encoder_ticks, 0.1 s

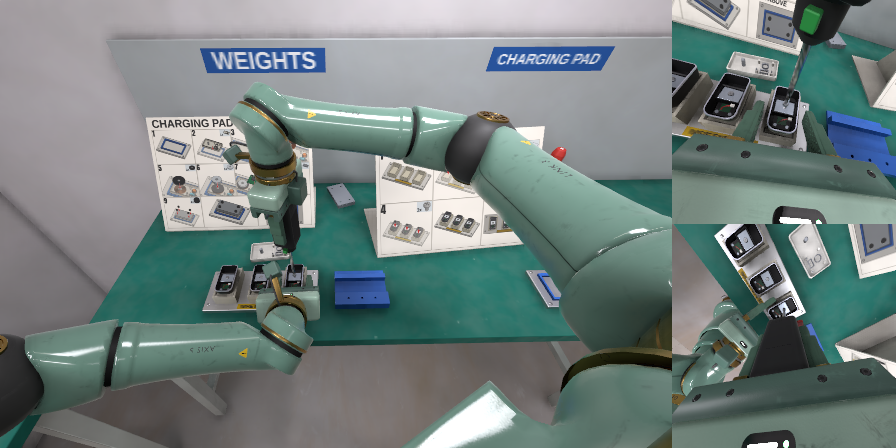R joints 89 30 -80 92 -137 119 -25, 508 -133 202, 0 0 -100, 73 -69 0, 42. L joints 78 -3 -119 89 26 -78 -51, 490 -126 56, 77 -36 -52, -42 -91 -1, 54. Torso joints 338. Base. Head -29 44. Camera 138 -39 577, 63 -34 -70, -48 -88 0
3058,2386,1140,3100,487,3401,1760,42,2933,2018,697,3061,2339,1162,1469,54,338,0,0,2048,1723,2554

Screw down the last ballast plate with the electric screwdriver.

3050,2387,1138,3099,485,3393,1761,32,2933,2018,697,3060,2339,1163,1469,54,338,0,0,2048,1724,2554
